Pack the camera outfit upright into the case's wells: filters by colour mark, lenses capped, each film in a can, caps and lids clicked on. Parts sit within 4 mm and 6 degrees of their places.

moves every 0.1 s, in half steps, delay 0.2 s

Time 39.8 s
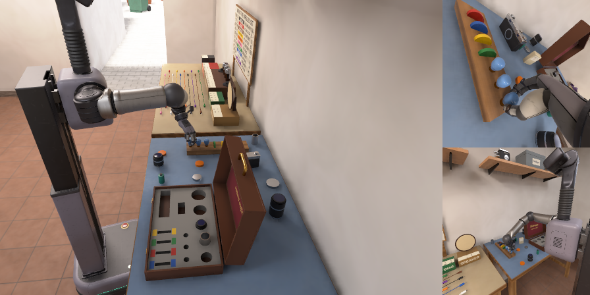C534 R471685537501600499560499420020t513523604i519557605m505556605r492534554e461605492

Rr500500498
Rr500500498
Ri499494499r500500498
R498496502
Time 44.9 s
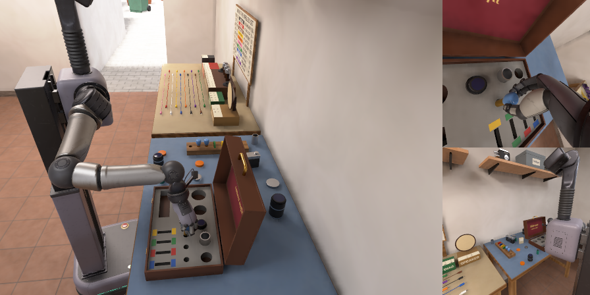C534 R481678399485597518558524422019t513524604i520556605m505555605r492536547e398626402

R497502508483500488500
R488512517474500480500e469516504
R485522520471500478500e465520505
R487528519476500481500e475514505
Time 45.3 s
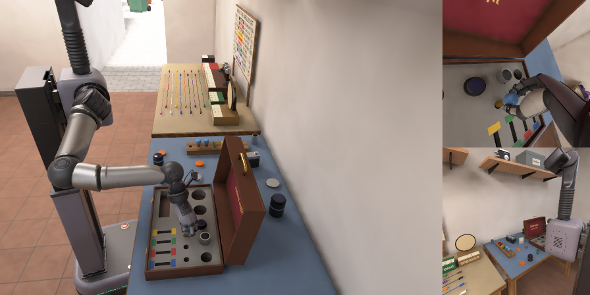C534 R482679399489599513559517421019t512524604i520556605m505555605r492536547e398626402

R492528515485500488500e486506502
Re494502501
hold
hold
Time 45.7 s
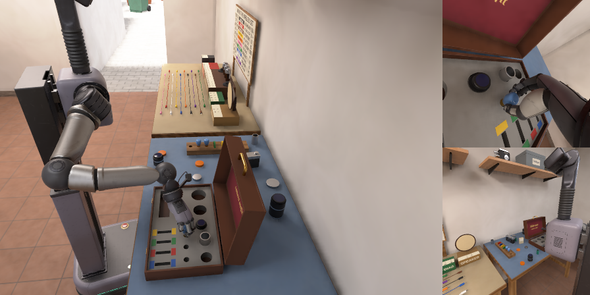C534 R480684401499600500560500420019t512524604i520556605m505555605r492536547e393629402

R500500502
hold
Rt501508498i499495499m500497499
R500498502498500500500t500503500i500498500m500499500
R500496502t500499500i500501500m500501500
Rt500498500i500502500m500502500
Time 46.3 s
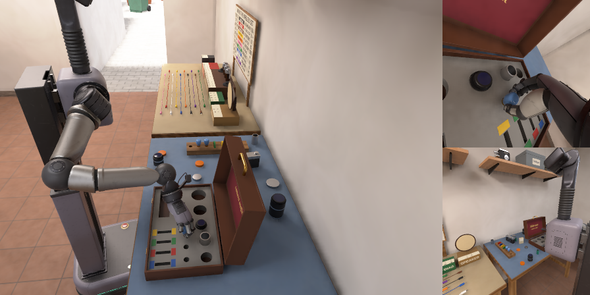C534 R480685401499600499560500420019t512524604i520556605m505555605r492536547e393629403

Rt500497500i500504500m500503500
Rt500496500i500504500m500504500
Rt500495500i500504500m500505500r500499504
Rm500504500r500497505
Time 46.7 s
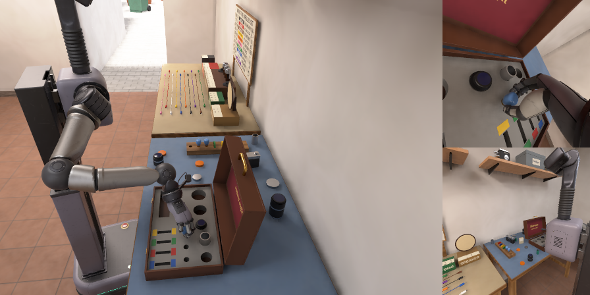C534 R480685401500600499560499420024t512521604i521558606m505557605r492536547e393629403

Rr500498506
Rt501499500r500499504
R500496502i499500500r500500503
R500488502r500500502
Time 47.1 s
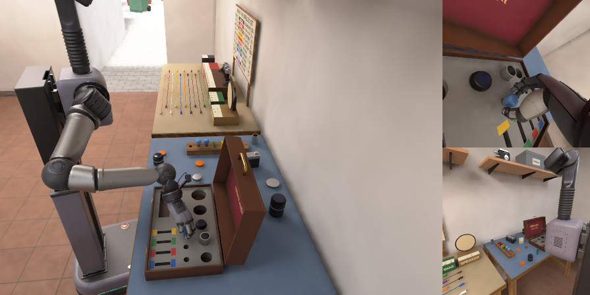C534 R480684401499600499560499420033t512517604i521562606m505562605r492534552e393629403

R500476502
R500460502r500500501
R501450508t500498500i500502500m500502500
R505452539
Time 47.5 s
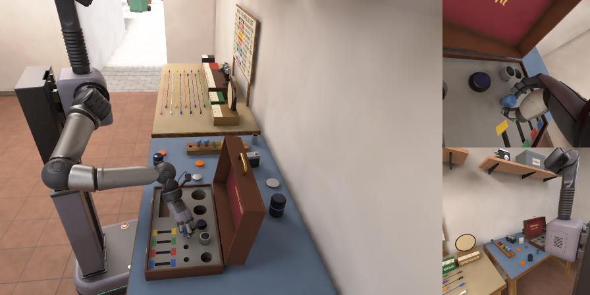C534 R480683401500600499560499420033t513516604i520562606m505562605r492534555e392629402

R508460578500502500500t500498500
R511470612
R513480631500504500500
R514488637500504500500
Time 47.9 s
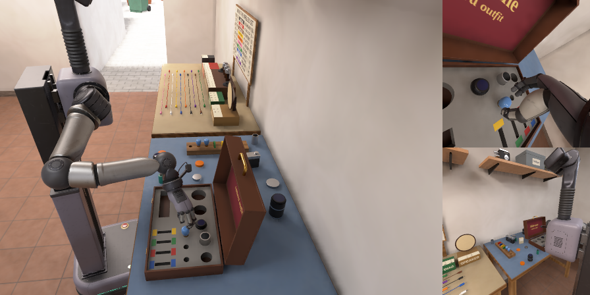C534 R480675407500600499559499420037t513515604i520564606m505564605r492534555e394627402

R514490641500506500500
R512494641
R510494640500506502500
R506498638502506502500
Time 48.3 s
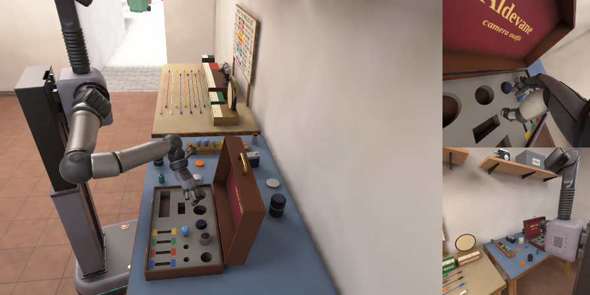C534 R483672430500600498557499418037t513514604i520564606m505564605r492534555e410621402

R504498638502508502500
R500502637502508500500
R500502641502510500500
R496504641502510500500
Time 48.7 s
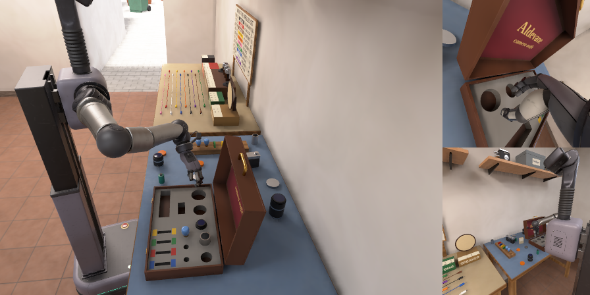C534 R484672453499600498554499416037t513514604i520564606m505564605r492534555e435603413

R495502643502510502500
R494502640502508502500e568494630
R494500640502508500500e554504626
R492500640502508500500
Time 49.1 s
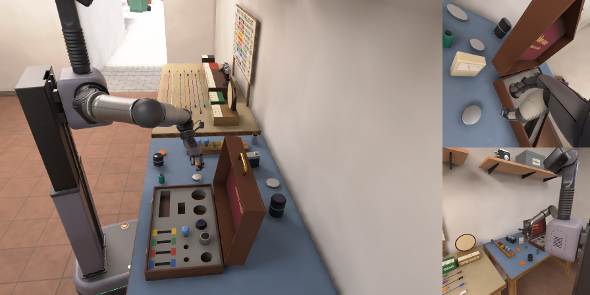C534 R484673477499600499549499413037t513514604i520564606m505564605r492534555e454593435

R492498640502510498500
R494498640502510498500
R494496640502510498500
R496496639502508498500
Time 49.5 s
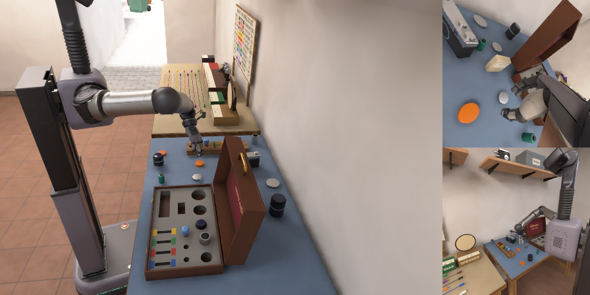C534 R483673502499600499544500410037t513514604i520564606m505564605r492534555e462594458

R496496637502508498500
R498498621
R499502601502504498500
R498502562
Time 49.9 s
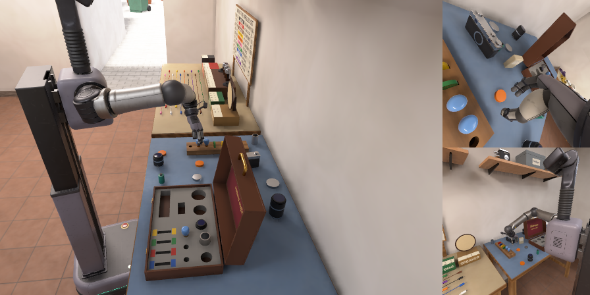C534 R482673526499600500539500408037t513514604i520564606m505564605r492534555e463597481

R498500530
hold
hold
R500498500500500500500
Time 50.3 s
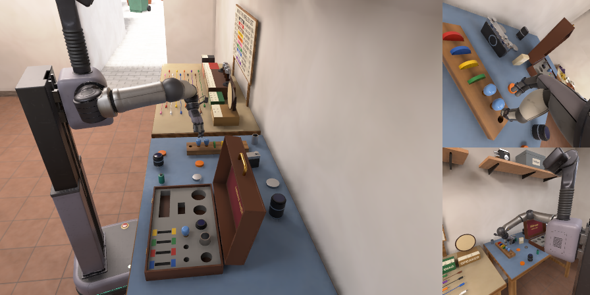C534 R482673539500600500537500407037t513514604i520564606m505564605r492534555e460601493

hold
hold
hold
hold
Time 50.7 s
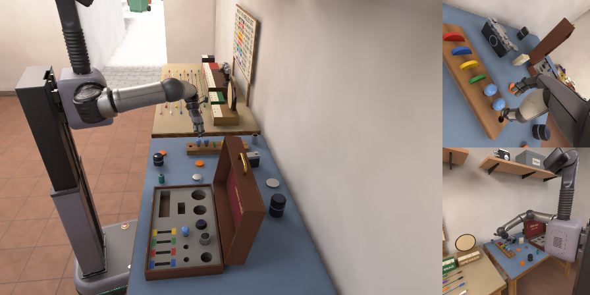C534 R482673539500600501537501407037t513514604i520564606m505564605r492534555e460601493

hold
hold
hold
R496498497
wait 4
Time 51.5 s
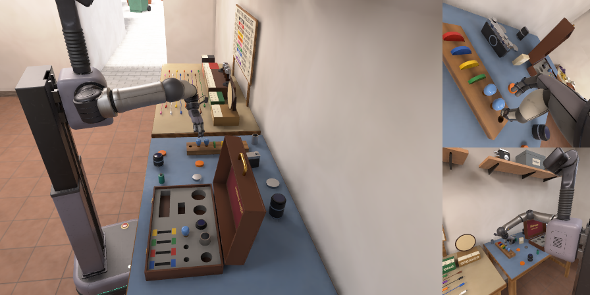C534 R482673539500600500537501407037t513514604i520564606m505564605r492534555e460600493

R496520499498500500500t500501500i500499500m500499500
R494540497
R494556497
R496556499498500498500t500504500i500495500m500496500
R496546501t500511500i500489500m500489500
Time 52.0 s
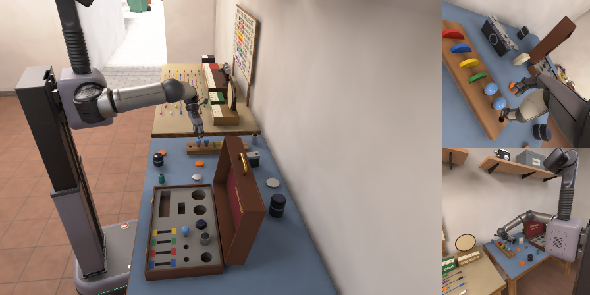C534 R482676539500600500537500407036t513515604i520564606m505564605r492534555e460602494

R498530502t500504499i500498499m500498499
R498514500t500501500i500497500m500498500
Rt500501500i500498500m500499500
Rt500506499i500494499m500495499r500500499
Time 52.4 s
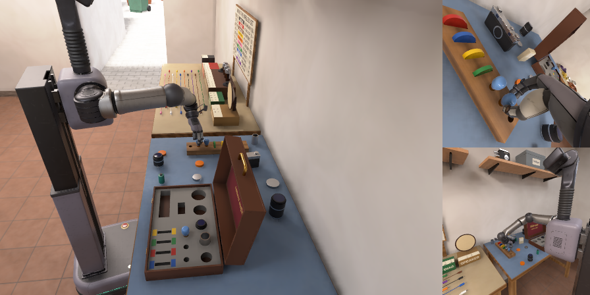C534 R481684539501600499537499407022t513522604i520557605m505556605r492534555e459607496

Rt501510498i499493498m500494498r500500497
Rt501511497m500495498
hold
Rr500500498
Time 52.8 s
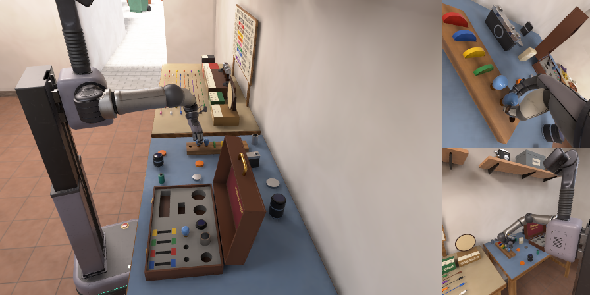C534 R481685539501600499537499407020t512522604i520555605m505554605r492534554e459608496

Ri499493499r500500498
Rt501508499i500494499r500500498
Rt501506499i500495499m500498500r500500498
Rr500500498
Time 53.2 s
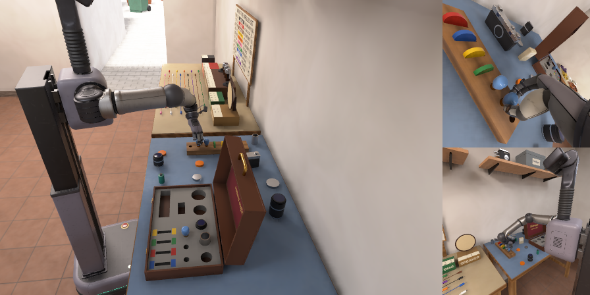C534 R481685539501600499537499407019t512523604i520555606m505554604r492534551e459607496

Rr500501498
hold
hold
R498488500t501508498r500501499
R498474500
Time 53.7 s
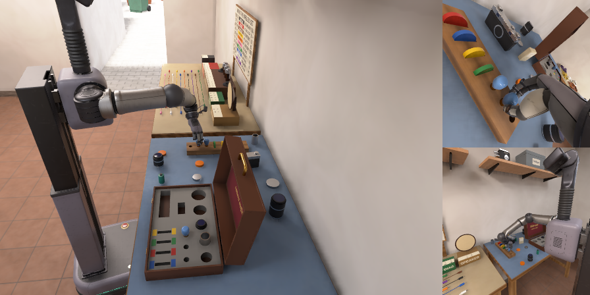C534 R481685539501600499537499407020t512522604i520555606m505554605r492535548e459607496

R500456500m500497499r500501499
R499446494i499494498
R497444465500498500500e512462451
R495450429500494498500e519458418
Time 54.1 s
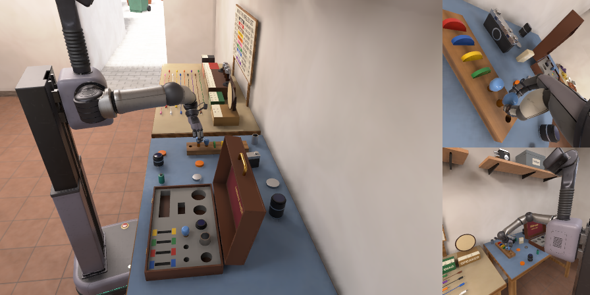C534 R481681539501600499537499407020t512523604i520555606m505554605r492536547e459605495

R498458393500492498500t502509498
R503468371501492496500t502510498
R506474364501492496500t502511497m500496498
R506478364501492496500
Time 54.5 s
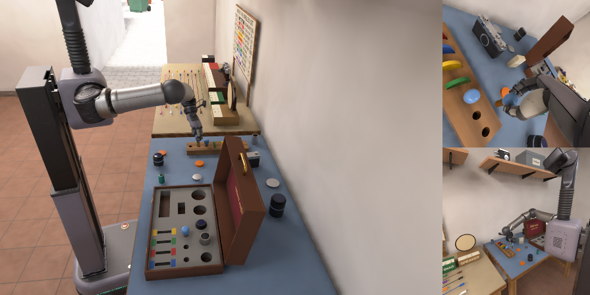C534 R481672526502600500540499408019t513522604i520555605m505554605r492536547e462598483

R508480364499492496500
R508482364497494494500
R508482364497494494500
R508482364497496494500e449500366
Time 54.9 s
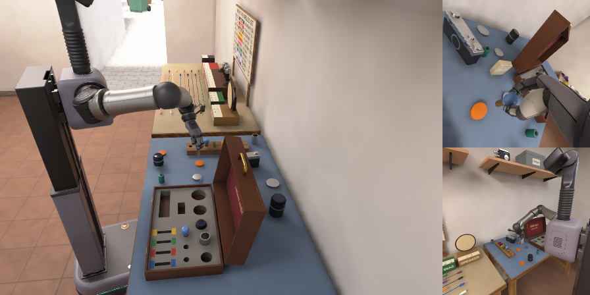C534 R483669502505600501545498411019t513523604i520555605m505554604r492536547e462592460

R508482364495496493500e439512367
R508484364495498493500
R510484364493498491500
R510486364493498491500
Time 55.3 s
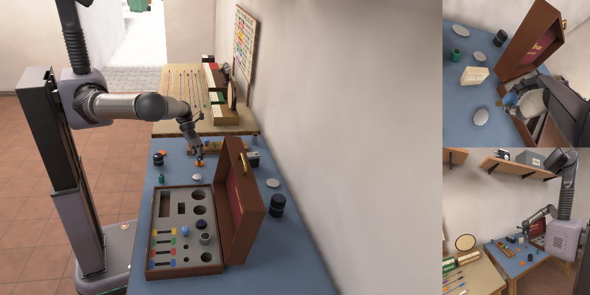C534 R485666477509600499547495412019t513523604i520555605m505554604r492536547e453591437

R508486364491498491500
R506488366491498491500
R503492367491496493500
R503496367491494493500e360644443
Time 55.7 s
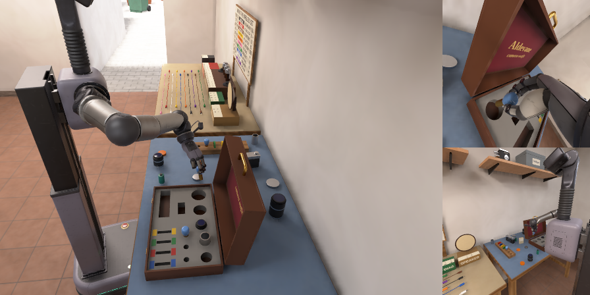C534 R488663453514599496548490413019t513523604i520555605m505554604r492536547e437598415

R500498363489490494500e361628468
R496500358487488494500
R493504358486484496500
R488508359488480498500
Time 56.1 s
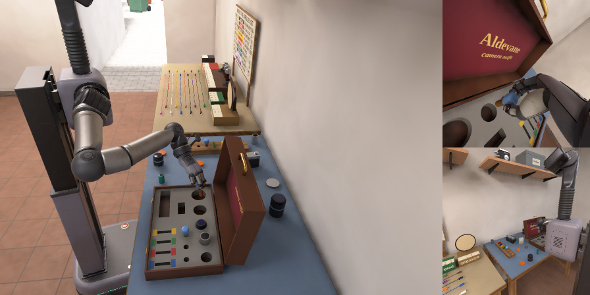C534 R489663430518598492552484416019t513523604i520555605m505554604r492536547e414621404

R484514361488476500500
R480518362488474502500
R475524366488472502500e420510512
R473532371488470502500e432504511
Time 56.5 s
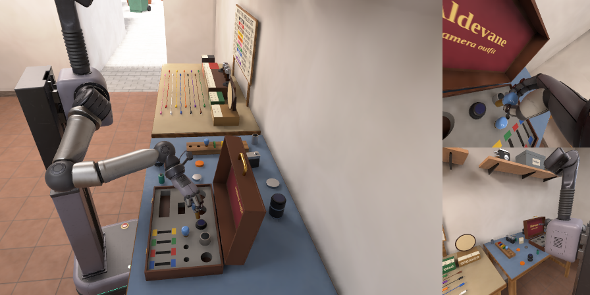C534 R487665405519597489562479424019t513523604i520555605m505554604r492536547e394631403

R470540393490474503500
R471542417492480503500
R480530453
hold
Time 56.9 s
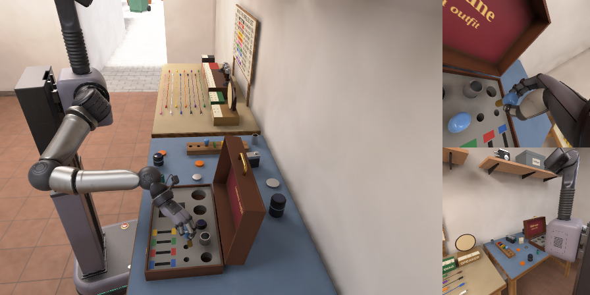C534 R482671384519597485574476437019t513523604i520555605m505554604r492536547e381632405

Rt501508498m500498499
Rt501506499m500499500
Ri499495499
hold
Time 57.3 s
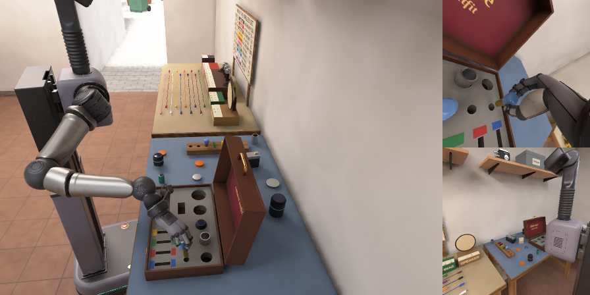C534 R480674379519597485576475440019t513523604i520555605m505554604r492536547e378631405

Rt501507498
hold
R503498504
Rt501508498i499494498m500498499
